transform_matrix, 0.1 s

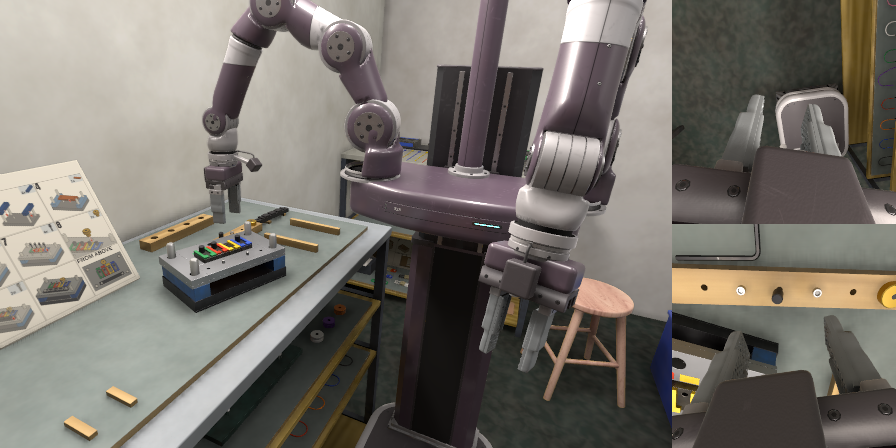R 133 -531 110, 0 1 -100, -98 -21 -1, 70. L 423 134 149, 21 -6 -98, -32 -95 -1, 36. Base. Camera 880 113 462, -84 -39 -36, -43 90 3
right matrix: 0.211 -0.978 0.005 0.133 -0.978 -0.211 0.008 -0.531 -0.007 -0.006 -1.000 0.110; gripper: 0.070
left matrix: 0.925 -0.316 0.210 0.423 -0.309 -0.949 -0.064 0.134 0.220 -0.006 -0.976 0.149; gripper: 0.036
base: 0.000 0.000 0.000

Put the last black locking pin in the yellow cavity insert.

right matrix: 0.361 -0.933 -0.005 0.134 -0.933 -0.361 0.007 -0.535 -0.008 0.002 -1.000 0.108; gripper: 0.038
left matrix: 0.925 -0.316 0.210 0.423 -0.310 -0.949 -0.064 0.134 0.219 -0.006 -0.976 0.149
